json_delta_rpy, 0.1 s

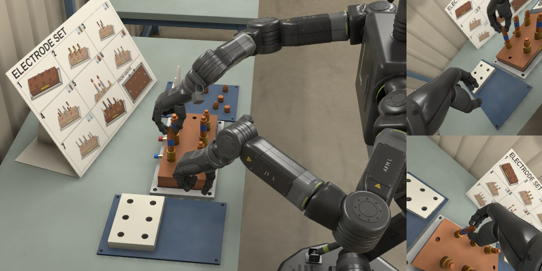R 581 77 157, 0 0 -100, 100 -1 0, 13, tips 15 33 124, 24 61 125, 6 61 125, -10 43 56, -22 42 51. L 483 323 178, 0 0 -100, -94 34 0, 26, tips 15 -26 125, 23 -67 125, 6 -68 125, -10 -40 66, -22 -39 59. Base. Camera 359 1396 1192, 8 -78 -62, -99 -10 0

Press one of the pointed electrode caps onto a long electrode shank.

{"right": {"position": {"x": -0.3, "y": -0.6, "z": 7.6}, "rotation": {"roll": 0.0, "pitch": 0.1, "yaw": 0.3}, "grip": 0.16, "thumb": {"thumb_x": -0.2, "thumb_y": -1.7, "thumb_z": -0.1}, "index": {"index_x": 0.0, "index_y": 1.2, "index_z": 0.1}, "middle": {"middle_x": -0.3, "middle_y": 2.0, "middle_z": -0.1}}}
